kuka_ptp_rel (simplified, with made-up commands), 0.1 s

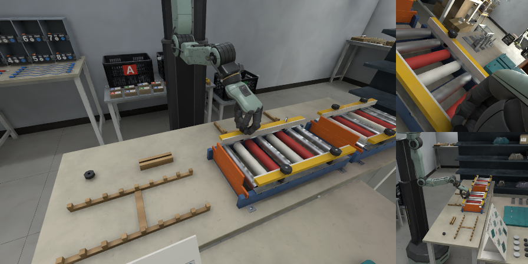R joints -27 -4 105 9 -65 -15, 471 255 117, 0 0 -100, 75 66 0, 20, tips 16 36 148, 31 74 149, 7 77 150, -14 49 72. Torso joints 832. Base. Camera 1017 82 487, -81 0 -59, -1 100 2

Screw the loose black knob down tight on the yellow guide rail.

PTP_REL {A1 -1.71, A2 -0.27, A3 0.30, A4 -4.32, A5 0.09, A6 7.18}
GRIP(4.3)
SET_ring({ring_x 0.0, ring_y 0.4, ring_z -1.4})
